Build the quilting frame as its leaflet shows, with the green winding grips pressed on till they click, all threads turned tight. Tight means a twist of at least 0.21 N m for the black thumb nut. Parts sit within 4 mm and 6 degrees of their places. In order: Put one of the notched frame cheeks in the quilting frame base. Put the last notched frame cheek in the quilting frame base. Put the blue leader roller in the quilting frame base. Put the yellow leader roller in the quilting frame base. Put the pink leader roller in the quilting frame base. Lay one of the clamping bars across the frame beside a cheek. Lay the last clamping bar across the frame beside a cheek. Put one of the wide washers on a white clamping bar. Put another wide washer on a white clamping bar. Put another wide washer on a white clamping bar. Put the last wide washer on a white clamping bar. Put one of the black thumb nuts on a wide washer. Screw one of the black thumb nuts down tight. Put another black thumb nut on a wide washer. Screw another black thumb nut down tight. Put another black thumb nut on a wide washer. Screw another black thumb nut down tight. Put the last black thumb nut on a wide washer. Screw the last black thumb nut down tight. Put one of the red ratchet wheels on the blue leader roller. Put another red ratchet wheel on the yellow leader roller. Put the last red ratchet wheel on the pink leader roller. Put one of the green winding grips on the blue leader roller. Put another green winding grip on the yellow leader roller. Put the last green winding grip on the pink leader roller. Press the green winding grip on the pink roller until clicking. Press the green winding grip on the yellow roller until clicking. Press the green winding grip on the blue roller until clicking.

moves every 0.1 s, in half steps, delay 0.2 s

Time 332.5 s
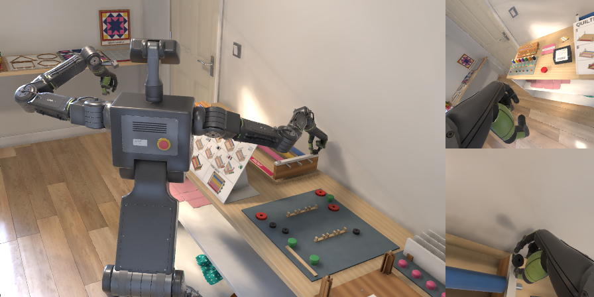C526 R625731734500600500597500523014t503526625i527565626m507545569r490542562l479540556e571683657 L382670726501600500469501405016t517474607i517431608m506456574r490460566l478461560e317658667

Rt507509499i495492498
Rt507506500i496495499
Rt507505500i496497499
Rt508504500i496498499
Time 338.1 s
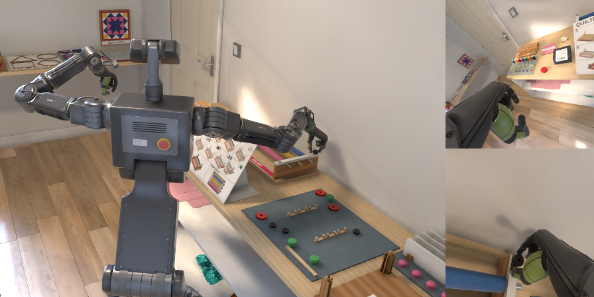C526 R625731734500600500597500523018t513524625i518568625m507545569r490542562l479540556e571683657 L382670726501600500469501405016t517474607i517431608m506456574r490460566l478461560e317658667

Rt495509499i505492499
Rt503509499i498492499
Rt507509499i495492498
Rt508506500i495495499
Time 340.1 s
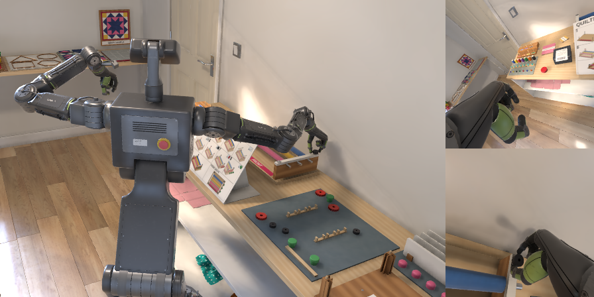C526 R625731734500600500597500523018t509524625i521568625m507545569r490542562l479540556e571683657 L382670726501600500469501405016t517474607i517431608m506456574r490460566l478461560e317658667

Rt500509499i500492499
Rt506509499i496492498
Rt507508499i495493498
Rt507505500i496496499
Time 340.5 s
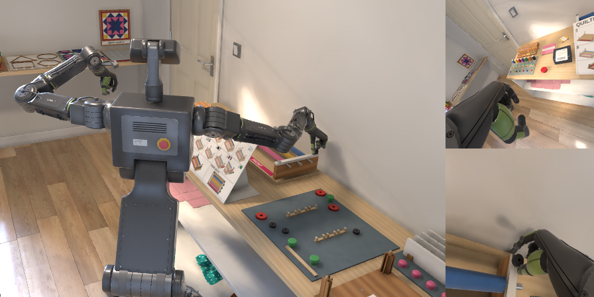C526 R625731734500600500597500523004t499532625i530558625m507545569r490542562l479540556e571683657 L382670726501600500469501405016t517474607i517431608m506456574r490460566l478461560e317658667

Rt508504500i496497499
Rt509504500i496498499
Rt510504499i495498498
Rt511504498i494498498
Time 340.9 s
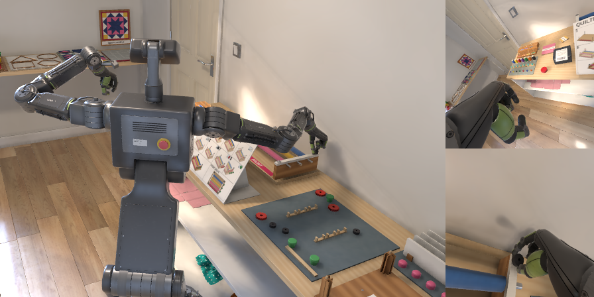C526 R625731734500600500597500523005t501532625i527558625m507545569r490542562l479540556e571683657 L382670726501600500469501405016t517474607i517431608m506456574r490460566l478461560e317658667

Rt512505498i493498498
Rt511506498i493496498
Rt510507499i495495499
Ri497494499
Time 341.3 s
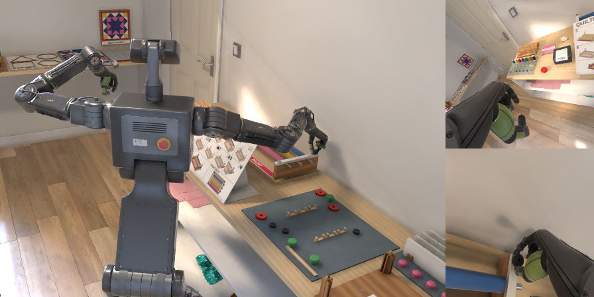C526 R625731734500600500597500523011t509528624i520562625m507545569r490542562l479540556e571683657 L382670726501600500469501405016t517474607i517431608m506456574r490460566l478461560e317658667

Rt504499500i498502500
Rt503496500i499505500
Rt500496500i500504500
Rt493498500i506502500
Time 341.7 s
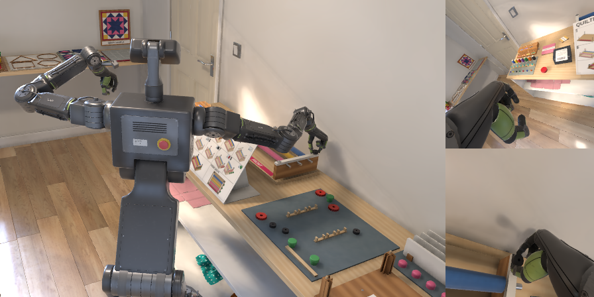C526 R625731734500600500597500523014t515526625i515565626m507545569r490542562l479540556e571683657 L382670726501600500469501405016t517474607i517431608m506456574r490460566l478461560e317658667

Rt486503500i512497500
Rt484507500i516493500
Rt489509499i511492499
Rt497509499i504492499
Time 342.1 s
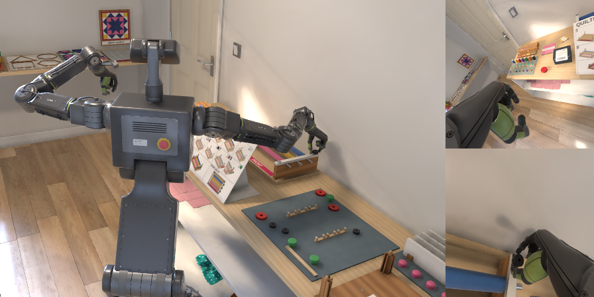C526 R625731734500600500597500523017t509524625i521568626m507545569r490542562l479540556e571683657 L382670726501600500469501405016t517474607i517431608m506456574r490460566l478461560e317658667

Rt504509499i497492498
Rt506508500i494492499
Rt507506500i495495499
Rt507505500i496497499
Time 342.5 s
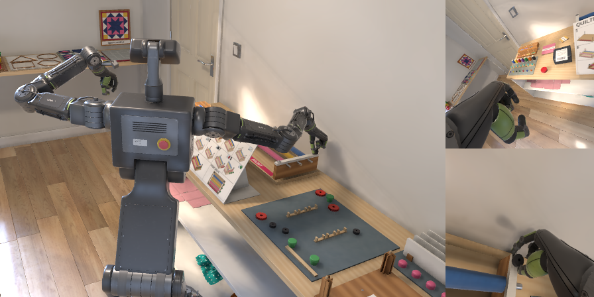C526 R625731734500600500597500523003t500533624i530557624m507545569r490542562l479540556e571683657 L382670726501600500469501405016t517474607i517431608m506456574r490460566l478461560e317658667

Rt508504499i496497498
Rt509503499i495498498
Rt511504499i494498498
Rt511504499i493497499
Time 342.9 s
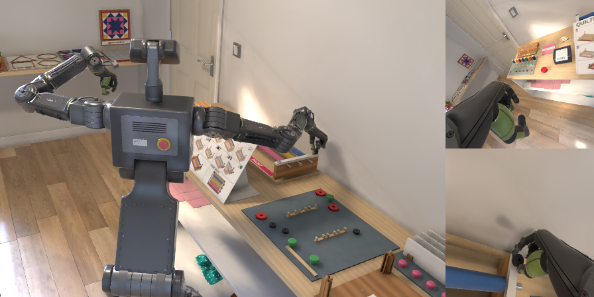C526 R625731734500600500597500523005t501532624i526559625m507545569r490542562l479540556e571683657 L382670726501600500469501405016t517474607i517431608m506456574r490460566l478461560e317658667

Rt512505499i493496499
Rt511507498i494495498
Ri497494498
Rt505500500i498501500
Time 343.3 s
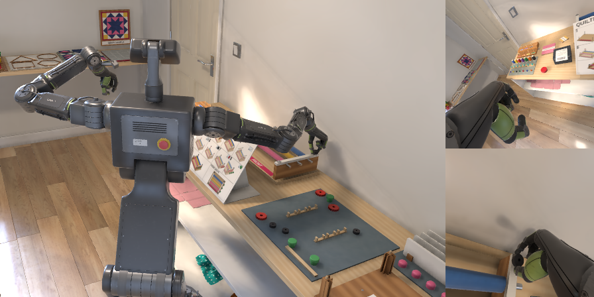C526 R625731734500600500597500523012t510527625i518564626m507545569r490542562l479540556e571683657 L382670726501600500469501405016t517474607i517431608m506456574r490460566l478461560e317658667

Rt503497500i499504500
Rt502496500i499504500
R498498498t496497500i503503500
Rt489501500i510499500
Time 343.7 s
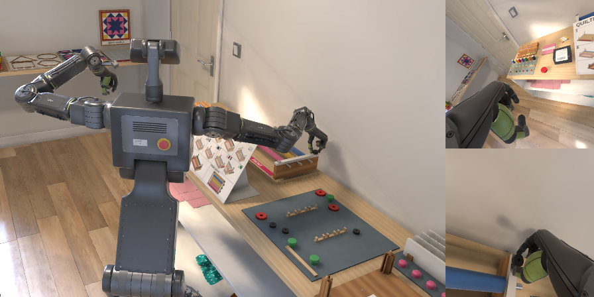C526 R625731734500600500597500523015t515526625i515567626m507545569r490542562l479540556e571683657 L382670726501600500469501405016t517474607i517431608m506456574r490460566l478461560e317658667

Rt484506500i515494500
Rt486508499i514492499
Rt493509499i506492499
Rt501509500i499492499
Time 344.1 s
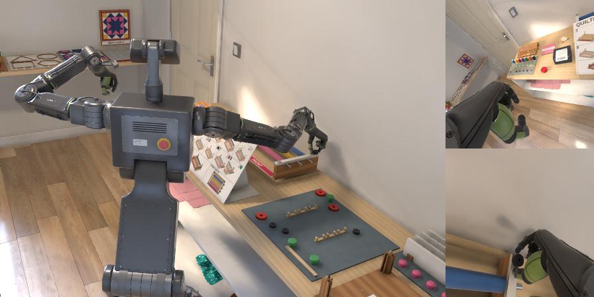C526 R625731734500600500597500523016t506525625i525566626m507545569r490542562l479540556e571683657 L382670726501600500469501405016t517474607i517431608m506456574r490460566l478461560e317658667

Rt506509500i495492499
Rt507506500
Rt507505500i496496499
Rt508504499i496497498
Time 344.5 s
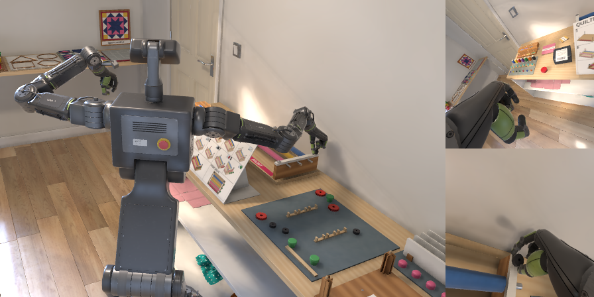C526 R625731734500600500597500523003t500533625i529557625m507545569r490542562l479540556e571683657 L382670726501600500469501405016t517474607i517431608m506456574r490460566l478461560e317658667

Rt509503499i495497498
Rt510503499i494498498
Rt511504499i493498498
Rt512505499i493497498
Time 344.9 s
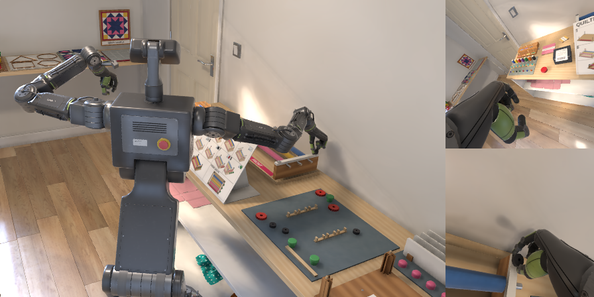C526 R625731734500600500597500523006t502531624i526559625m507545569r490542562l479540556e571683657 L382670726501600500469501405016t517474607i517431608m506456574r490460566l478461560e317658667

Rt512506499i494495499
Rt511507499i496494499
Rt507500500i497500500
Rt504498499i498502499
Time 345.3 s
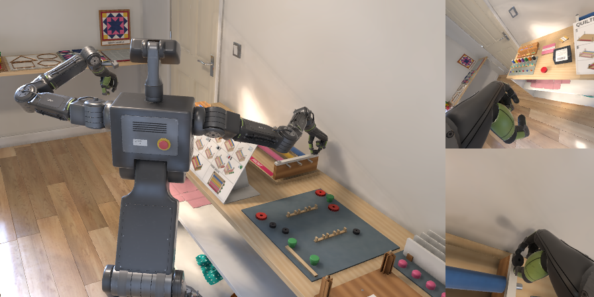C526 R625731734500600500597500523012t511527625i517564626m507545569r490542562l479540556e571683657 L382670726501600500469501405016t517474607i517431608m506456574r490460566l478461560e317658667

Rt502496499i498504499
Rt498497500i501503500
Rt491499500i507501500
Rt485504500i514497500
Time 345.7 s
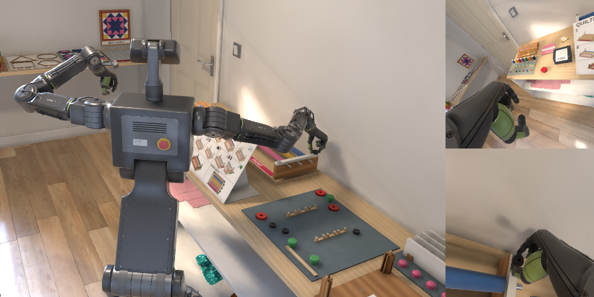C526 R625731734500600500597500523016t516525624i515567625m507545569r490542562l479540556e571683657 L382670726501600500469501405016t517474607i517431608m506456574r490460566l478461560e317658667

Rt484508500i515493500
Rt491509500i510492500
Rt499509500i502492500
Rt505509499i496491498
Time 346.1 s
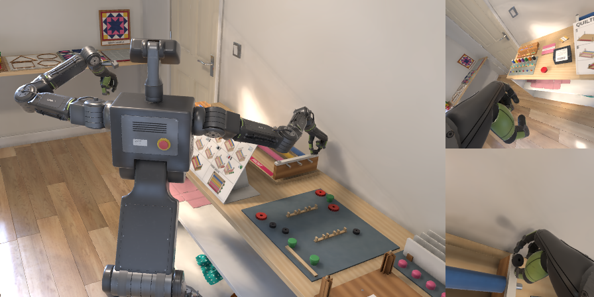C526 R625731734500600500597500523011t499528625i530564625m507545569r490542562l479540556e571683657 L382670726501600500469501405016t517474607i517431608m506456574r490460566l478461560e317658667

Rt506508499i494492498
Rt507505500i496496499
Rt507504500i496497499
Rt509504500i496497499
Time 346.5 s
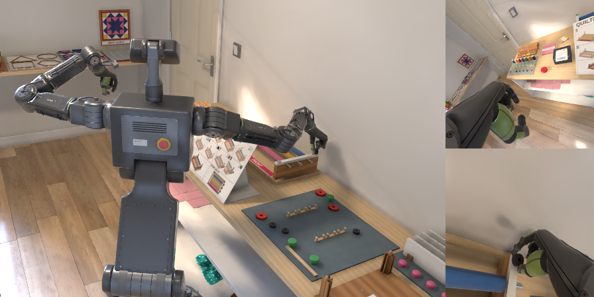C526 R625731734500600500597500523003t500533624i529557625m507545569r490542562l479540556e571683657 L382670726501600500469501405016t517474607i517431608m506456574r490460566l478461560e317658667

Rt510503499i495498498
Rt511503499i493498498
Rt512504499i493497498
Rt512505498i493496498
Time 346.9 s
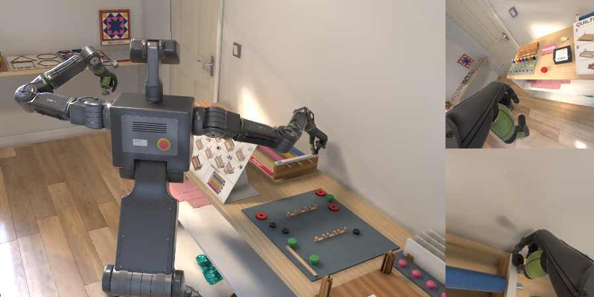C526 R625731734500600500597500523007t503531625i525560625m507545569r490542562l479540556e571683657 L382670726501600500469501405016t517474607i517431608m506456574r490460566l478461560e317658667

Rt512507498i495495498
hold
Rt506499500i498502500
Rt504496500i499505500
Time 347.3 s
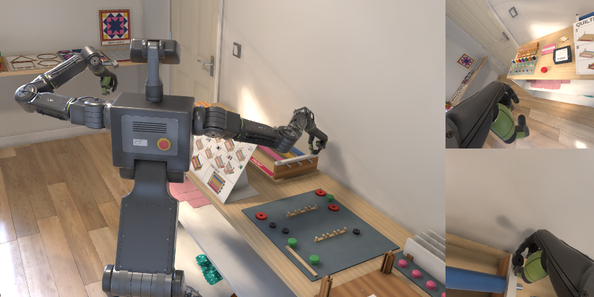C526 R625731734500600500597500523012t512527624i516564625m507545569r490542562l479540556e571683657 L382670726501600500469501405016t517474607i517431608m506456574r490460566l478461560e317658667

Rt501496500
Rt495498500i505503500
Rt487502500i511498500
Rt484507500i515494500
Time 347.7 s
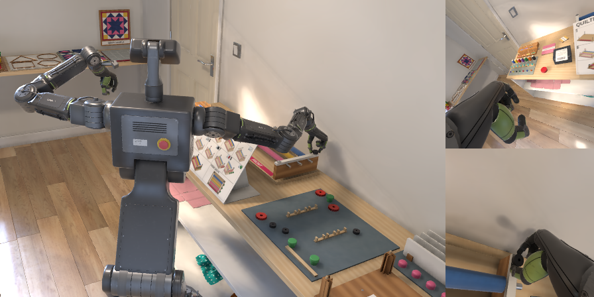C526 R625731734500600500597500523018t516524624i515568625m507545569r490542562l479540556e571683657 L382670726501600500469501405016t517474607i517431608m506456574r490460566l478461560e317658667

Rt487509500i512491500
Rt495509500i505492500
Rt502509500i498492499
Rt507508499i495492498
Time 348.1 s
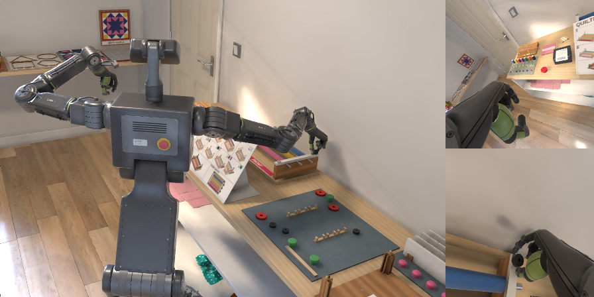C526 R625731734500600500597500523008t498530625i531562626m507545569r490542562l479540556e571683657 L382670726501600500469501405016t517474607i517431608m506456574r490460566l478461560e317658667

Rt507506500i495494499
Rt507504500i496497499
Rt508504500i496497499
Rt509503499i495498498
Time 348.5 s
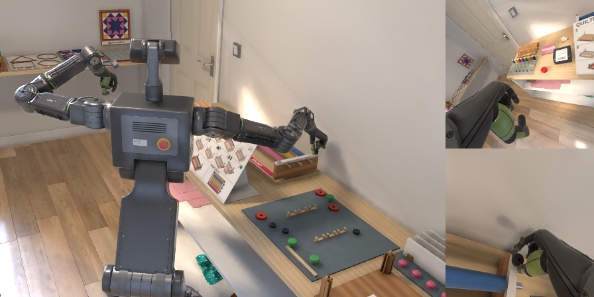C526 R625731734500600500597500523003t500533625i528557625m507545569r490542562l479540556e571683657 L382670726501600500469501405016t517474607i517431608m506456574r490460566l478461560e317658667

Rt511503499i494498498
Rt512503499i493498498
Rt513504499i493497498
Rt513505499i494496499
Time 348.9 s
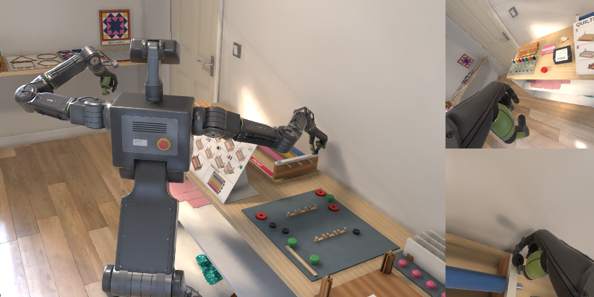C526 R625731734500600500597500523007t503530624i523560625m507545569r490542562l479540556e571683657 L382670726501600500469501405016t517474607i517431608m506456574r490460566l478461560e317658667

Rt512507499
Rt508500500i497502500
Rt507497500i498504500
Rt505496500i498505500
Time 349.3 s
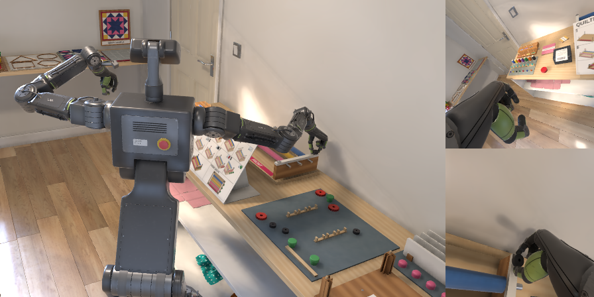C526 R625731734500600500597500523012t510527625i517563626m507545569r490542562l479540556e571683656 L382670726501600500469501405016t517474607i517431608m506456574r490460566l478461560e317658667

Rt499498500i502503500
Rt490500500i509500500
Rt485505500i515495500
Rt485508500i515492500
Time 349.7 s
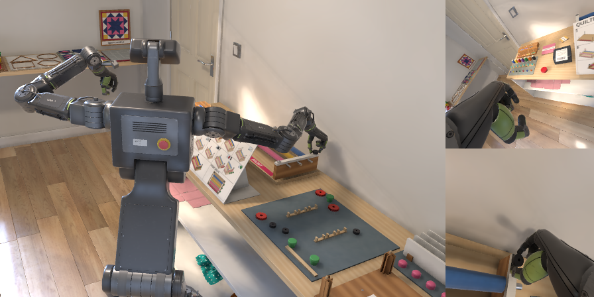C526 R625731734500600500597500523018t514524625i516568626m507545569r490542562l479540556e571683657 L382670726501600500469501405016t517474607i517431608m506456574r490460566l478461560e317658667

Rt492509499i508492499
Rt500509499i500492498
Rt506509499i495492498
Rt507508500i495493499
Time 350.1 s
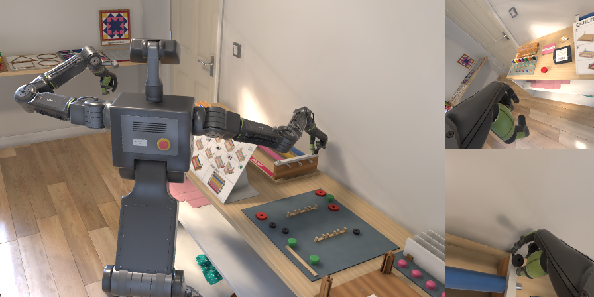C526 R625731734500600500597500523006t498531625i532560625m507545569r490542562l479540556e571683657 L382670726501600500469501405016t517474607i517431608m506456574r490460566l478461560e317658667

Rt507505500i496496499
Rt508505500i497497499
Rt508504500i496498499
Rt509504500i495498499
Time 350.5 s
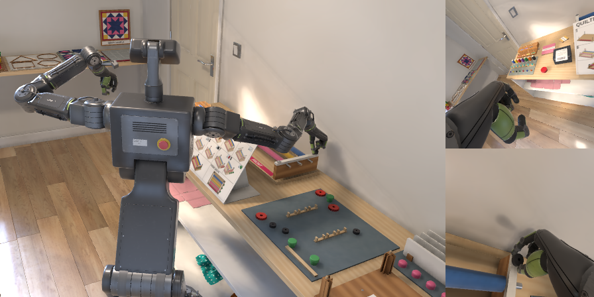C526 R625731734500600500597500523004t500532624i528557625m507545569r490542562l479540556e571683657 L382670726501600500469501405016t517474607i517431608m506456574r490460566l478461560e317658667

Rt511504499i495498498
Rt511505499i495498498
Rt510505498i495498498
hold
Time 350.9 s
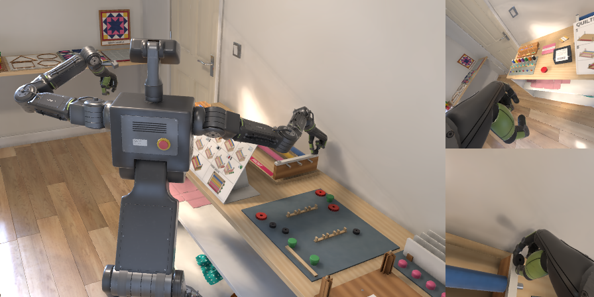C526 R625731734500600500597500524007t505530625i523559625m507545569r490542562l479540556e570684657 L382670727501600500470501405016t517474607i517431608m506456574r490460566l478461560e317658667

Rt508506499i496497499
Rt504504499i498499499
Rt502498500i499504500
Rt501495500i500507500
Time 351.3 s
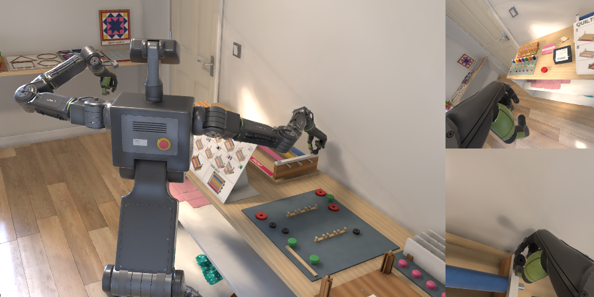C526 R625731735500600500597500524010t509529624i519561625m507545569r490542562l479540556e570684657 L382670727501600500470501405016t517474607i517431608m506456574r490460566l478461560e317658667

hold
Rt502497500i499503500
Rt503498500i497502500
Rt504499500
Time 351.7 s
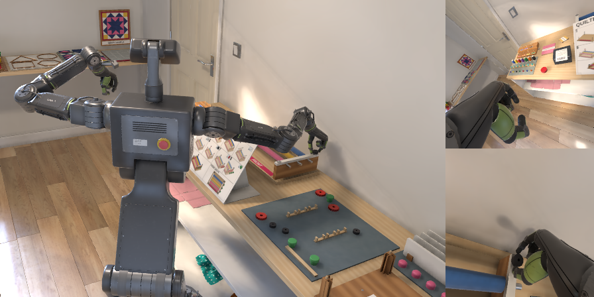C526 R626731733500600500597500523018t511524624i519568625m507545569r490542562l479540556e571683656 L382670726501600501469501405016t517474607i517431608m506456574r490460566l478461560e317658667

Rt499500500i501500500
Rt501501500i499501500m500499503r500499502l500500501
Rt502501500i498501501m500499505r500500502l500499503
hold
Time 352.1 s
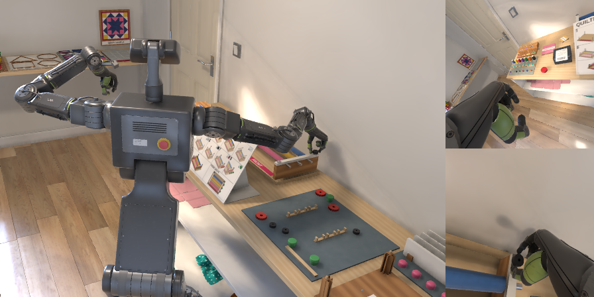C526 R625731734500600500597500523018t512523624i518569625m507544570r490542562l479540556e571683657 L382670727501600500469501405016t517474607i517431608m506456574r490460566l478461560e317658667

R498490498r500500502
R498478498
R498472498500492500500l500500501
R498478498500478500500r500499501
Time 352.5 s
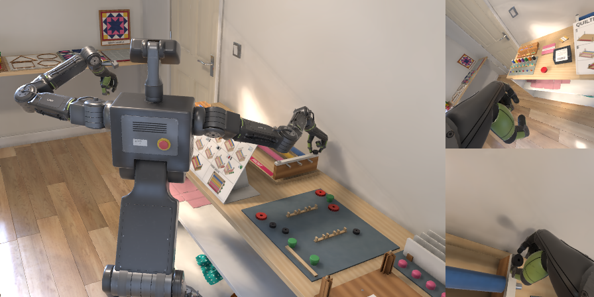C526 R625729734500600500597500523018t515524624i515570626m507544574r490541565l479539559e571683656 L382670726501600500469501405016t517474607i517431608m506456574r490460566l478461560e317658667

R498488498500462500500
R498494496500450500500
R498496496500442500500
R498496498500438502500
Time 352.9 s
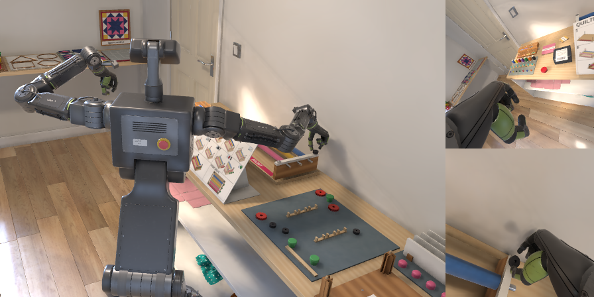C526 R625727734500600499588500547018t515524624i515570626m507544574r490541566l478539560e573680651 L382670726501600500469501405016t517474607i517431608m506456574r490460566l478461560e317658667

R498496498500436502500
R498496498502436500500
R498496498502438500500
R500496498500442500500
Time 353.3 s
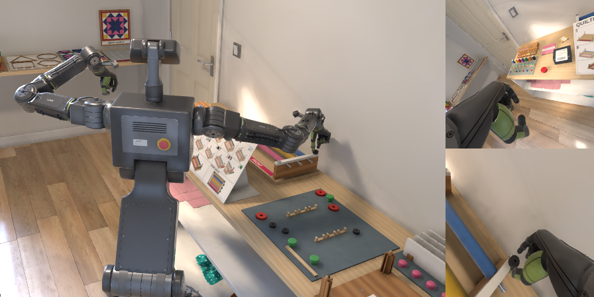C526 R625727734500600500557500582018t515524624i515570626m507544574r490541566l478539560e575679647 L382670726501600500469501405016t517474607i517431608m506456574r490460566l478461560e317658667

R498496498500450500500
R496496498500462500500
R496496498500478500500
hold
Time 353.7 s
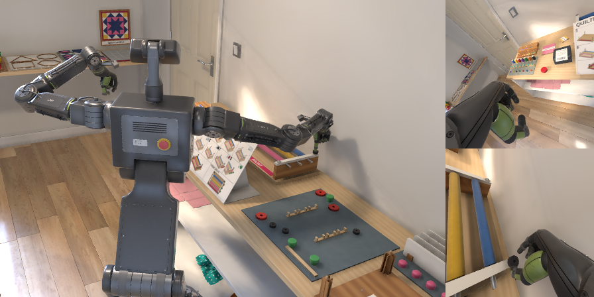C526 R625726734500600500524500597018t515524624i515570626m507544574r490541566l478539560e573679652 L382670726501600500469501405016t517474607i517431608m506456574r490460566l478461560e317658667

R498496498500498498500
hold
hold
Rt500499500i500501500m499500501
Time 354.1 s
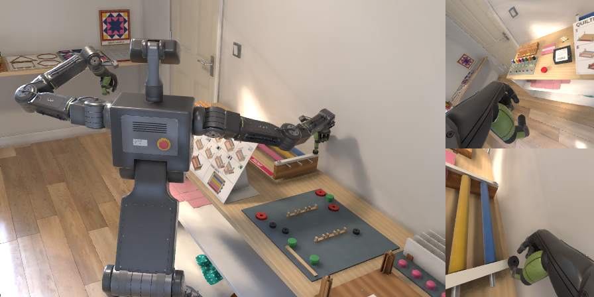C526 R625726734500600500520500598018t515524624i515570626m507544574r490541566l478539560e573679653 L382670726501600500469501405016t517474607i517431608m506456574r490460566l478461560e317658667

Rt500492501i501508501m499498509
Rt500482502i502520502m498510532
Rt500472500i506529500m499539547
Rt501476499i504521499m500561540
Rt501484498i506516496m502553519
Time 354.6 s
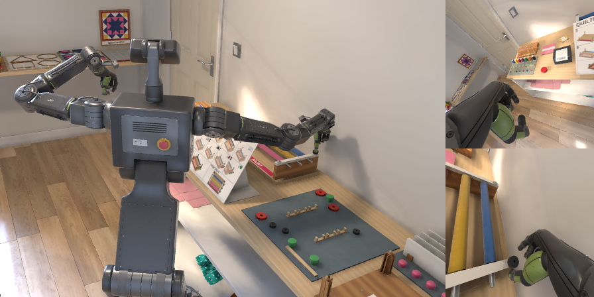C526 R625726734500600500520500598049t515507626i517590628m505552606r490541566l478539560e573679653 L382670726501600500469501405016t517474607i517431608m506456574r490460566l478461560e317658667

Rt500489498m502529503
Rm501510499
hold
R498500498t500512501i501492500m500489500
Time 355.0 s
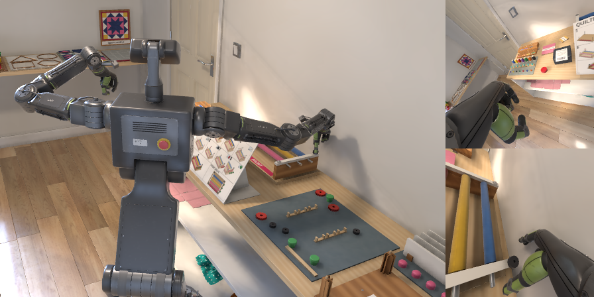C526 R625726734500600500520500598096t515489623i523601626m506605626r490541566l478539560e573679653 L382670726501600500469501405016t517474607i517431608m506456574r490460566l478461560e317658667

R498506496t500511501i501491500
R496510496t500515501m500489500
R496510498t500511500i500492499m500489500
R498510498t500512500i500490500m500488500
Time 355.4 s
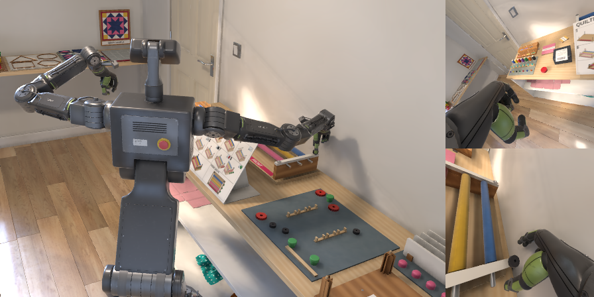C526 R625728733500600500520500598079t515500624i524592626m506594626r490541566l478539560e573680653 L382670726501600500469501405016t517474607i517431608m506456574r490460566l478461560e317658667

R498510498t500512500i500490500m500488500
R498508498t500511500i500489500m500488500
Rt500510500i500489500m500489500
Rt500501500i500499500m500498500
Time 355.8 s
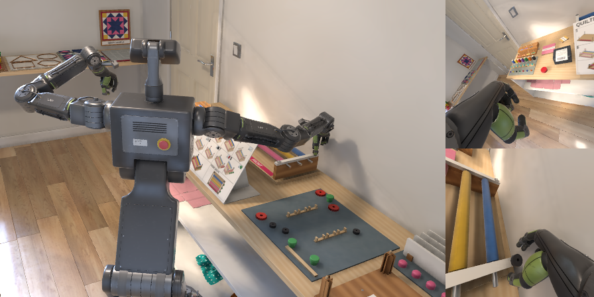C526 R625731733500600500520500598051t515514625i524581626m506580626r490541566l478539560e573681653 L382670726501600500469501405016t517474607i517431608m506456574r490460566l478461560e317658667

Rt499500500i500496500m500497500
Rt500499500
Rt500504499i500495499m500496499l501500499
Rt500503500m500498500l501500500
Rt500504500i500498500m500498500
